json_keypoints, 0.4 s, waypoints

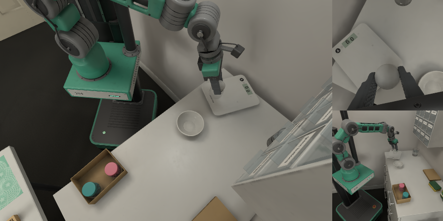R 190 538 158, 6 37 -93, 99 -16 0, 43. Camera 583 382 704, -45 -4 -89, -9 100 0
{"arm": {"points": [181.9, 493.8, 269.2, 158.8, 543.4, 158.0, 220.6, 533.1, 158.1]}}

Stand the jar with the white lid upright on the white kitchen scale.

{"arm": {"points": [135.6, 556.7, 238.1, 111.9, 606.0, 127.3, 170.4, 599.0, 127.3]}}
